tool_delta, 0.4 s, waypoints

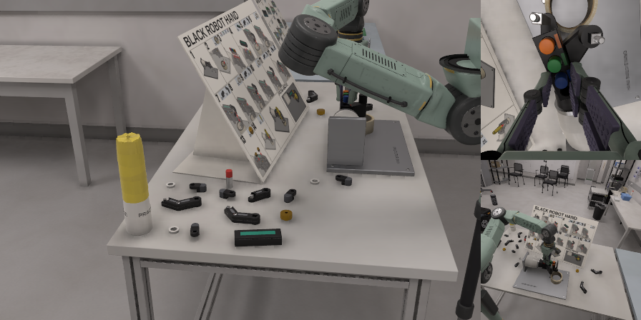R 277 463 1387, 0 100 1, 88 1 -48, 23. Base. Camera 609, -1 43 90, 100 2 0

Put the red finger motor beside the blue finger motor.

R500500492500500500501
